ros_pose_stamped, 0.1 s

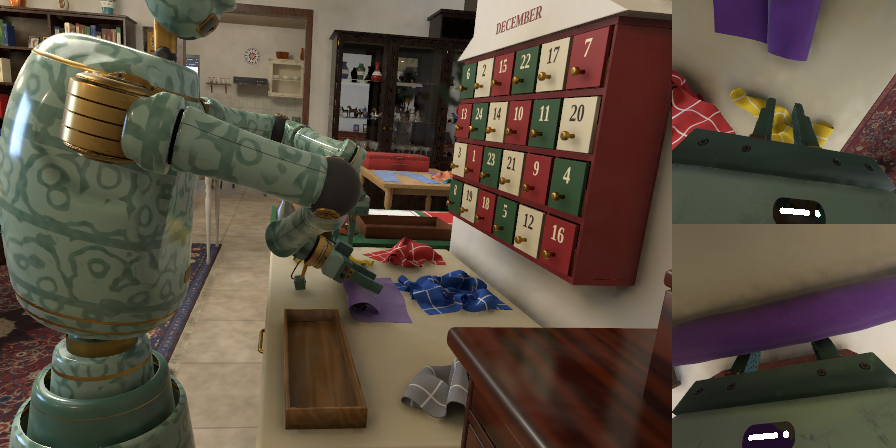R 548 57 781, 89 1 -46, -1 100 0, 60. L 504 242 818, 0 -1 -100, -100 1 0, 24. Base. Camera 342 -908 1118, 12 97 -21, 99 -11 6
right_pose: {position: {x: 0.5481, y: 0.0571, z: 0.7808}, orientation: {x: -0.004, y: 0.855, z: 0.003, w: 0.519}}
right_gripper: {position: 0.0600}
left_pose: {position: {x: 0.5041, y: 0.2424, z: 0.8181}, orientation: {x: 0.704, y: -0.710, z: 0.002, w: 0.005}}
left_gripper: {position: 0.0243}
base: {forward: 0.0000, left: 0.0000, turn_left: 0.000}

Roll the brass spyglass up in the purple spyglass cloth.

right_pose: {position: {x: 0.5609, y: 0.0573, z: 0.7751}, orientation: {x: -0.006, y: 0.861, z: 0.000, w: 0.508}}
left_pose: {position: {x: 0.5043, y: 0.2425, z: 0.8178}, orientation: {x: 0.704, y: -0.710, z: 0.002, w: 0.005}}
base: {forward: 0.0000, left: -0.0001, turn_left: 0.000}
